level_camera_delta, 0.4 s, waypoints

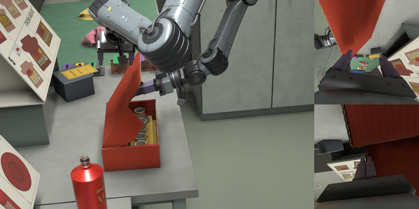R -122 824 1622, -97 24 -3, 3 1 -100, 7. L -170 645 1488, -13 83 55, -99 -10 -8, 81. Base. Camera 954, -3 48 88, 100 7 0

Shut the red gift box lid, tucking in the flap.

R500500500500500500494 L527530499489505499500 B500500500
